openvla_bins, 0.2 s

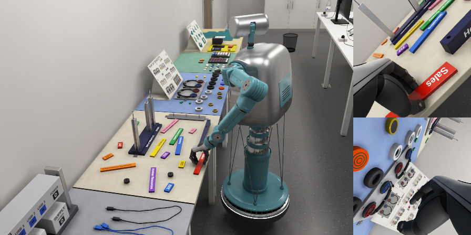R 314 -364 2508, -63 0 78, -72 37 -58, 27, tips 15 17 124, 15 76 125, 7 44 74. L 123 233 1661, 6 88 47, 94 10 -32, 23, tips 15 -25 124, 21 -63 125, 4 -63 125. Base. Camera 1005, -6 -88 -47

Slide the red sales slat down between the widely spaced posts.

128 128 128 128 128 128 72 128 128 128 128 128 128 128 128 128 128 126 127 128 128 128 19 128 124 126 128 130 127 128 130 127 128 128 128
